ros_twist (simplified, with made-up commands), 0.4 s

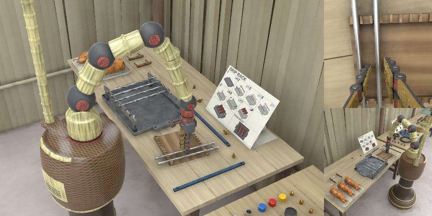R 439 -285 46, -2 0 -100, 46 89 -1, 27. Base. Camera -868 -1259 1462, 61 53 -58, 66 -75 0

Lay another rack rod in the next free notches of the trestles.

twist: {linear: {x: 0.000, y: 0.002, z: -0.034}, angular: {x: 0.00, y: 0.00, z: 0.00}}
gripper: {position: 0.027}
cmd_vel: {linear: {x: 0.000, y: 0.000}, angular: {z: 0.000}}
